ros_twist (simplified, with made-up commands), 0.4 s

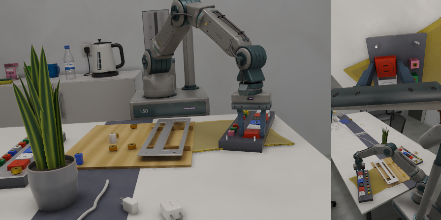R 627 304 43, 0 0 -100, -36 -93 0, 51. Base. Camera 1643 87 355, -97 -4 -22, -3 100 -7

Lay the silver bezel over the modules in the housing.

twist: {linear: {x: -0.002, y: -0.007, z: 0.118}, angular: {x: 0.00, y: 0.01, z: 0.08}}
gripper: {position: 0.091}
cmd_vel: {linear: {x: 0.000, y: 0.000}, angular: {z: 0.000}}
